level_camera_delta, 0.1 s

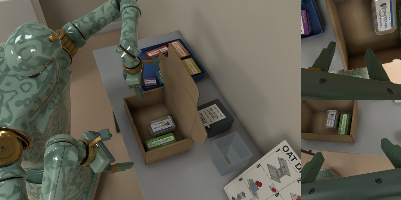R -97 760 402, 56 72 42, 60 0 -80, 110. L -36 854 724, 19 98 0, -9 2 -100, 56. Base. Camera 1005, 0 79 62, 100 0 0

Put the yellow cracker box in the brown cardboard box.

R500500500500500500500 L476496558502517502502 B500500500
